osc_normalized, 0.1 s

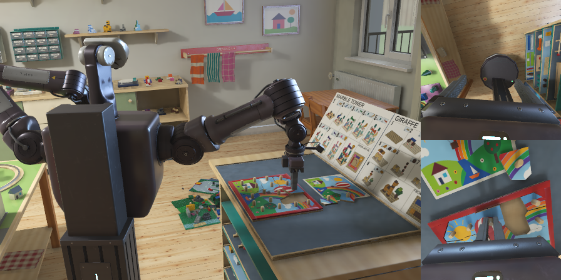R 319 -576 46, 0 0 -100, -100 -1 0, 11. L 283 138 205, 0 0 -100, 0 -100 0, 110. Base. Camera -983 -361 667, 95 6 -32, 5 -100 -4

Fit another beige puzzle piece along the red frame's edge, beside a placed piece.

[-0.002, 0.000, -0.012, 0.000, 0.000, 0.000, 1.00, 0.000, 0.000, 0.000, 0.000, 0.000, 0.000, -1.00, 0.000, 0.000, 0.000]
